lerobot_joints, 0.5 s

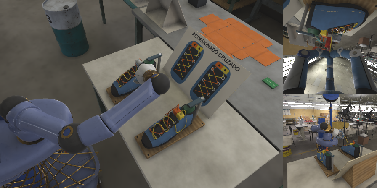R joints 65 78 100 70 -28 82 -145, 590 -74 235, 18 83 -53, -92 33 20, 1, tips 0 -9 132, 8 5 133, -6 3 131. Torso joints 455. Base. Camera 282 -612 856, 31 53 -79, 86 -51 0
{"j1.pos": 65.3, "j2.pos": 78.1, "j3.pos": 99.8, "j4.pos": 70.1, "j5.pos": -27.9, "j6.pos": 81.7, "j7.pos": -145.1, "grip.pos": 0, "thumb_x.pos": 0.0, "thumb_y.pos": -8.9, "thumb_z.pos": 132.5, "index_x.pos": 8.0, "index_y.pos": 4.8, "index_z.pos": 132.6, "middle_x.pos": -5.7, "middle_y.pos": 3.2, "middle_z.pos": 131.3, "t1.pos": 455.1, "forward.pos": 0.0, "left.pos": 0.0, "turn_left.pos": 0.0}

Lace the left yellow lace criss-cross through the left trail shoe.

{"j1.pos": 67.4, "j2.pos": 52.5, "j3.pos": 94.0, "j4.pos": 69.8, "j5.pos": -25.9, "j6.pos": 81.9, "j7.pos": -103.2, "grip.pos": 0, "thumb_x.pos": 0.0, "thumb_y.pos": -4.0, "thumb_z.pos": 128.6, "index_x.pos": 1.0, "index_y.pos": -1.2, "index_z.pos": 126.6, "middle_x.pos": -0.7, "middle_y.pos": 0.2, "middle_z.pos": 127.4, "t1.pos": 454.9, "forward.pos": 0.0, "left.pos": -0.1, "turn_left.pos": 0.0}
